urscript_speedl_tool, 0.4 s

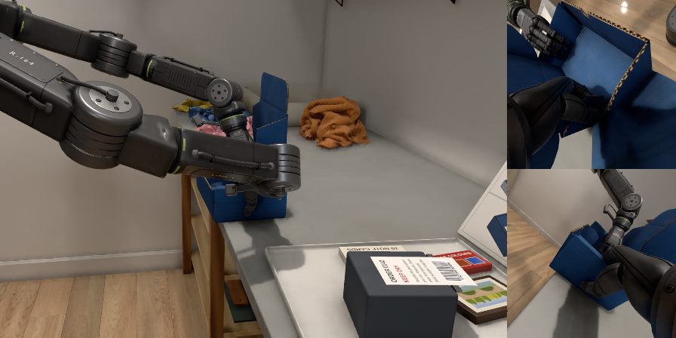R -1 363 954, -9 92 37, -24 -38 89, 15, tips 15 30 104, 18 53 106, 3 61 105, -11 55 102, -23 59 92. L -16 367 1157, 17 93 33, -28 -27 92, 16, tips 19 -40 102, 19 -51 103, 2 -87 103, -10 -90 103, -23 -83 89. Base. Camera 390, 1 28 96, 100 -3 0

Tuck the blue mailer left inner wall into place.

speedl(in_tool([-0.003, 0.002, -0.015, 0.46, -0.02, -0.01]), a=5) # right
rq_move(255) # right
set_thumb([0.005, 0.043, -0.028]) # right
set_index([-0.003, -0.023, -0.012]) # right
set_middle([0.000, -0.013, -0.003]) # right
set_ring([0.002, -0.005, 0.000]) # right
set_little([0.000, 0.000, 0.000]) # right
speedl(in_tool([-0.002, 0.002, -0.008, 0.00, 0.00, 0.00]), a=5) # left
rq_move(187) # left
set_thumb([0.002, 0.043, 0.019]) # left
set_index([0.002, -0.033, 0.012]) # left
set_middle([-0.002, -0.003, -0.003]) # left
set_ring([0.000, 0.000, 0.000]) # left
set_little([0.001, 0.001, 0.002]) # left
set_base([0.000, 0.000, 0.000])
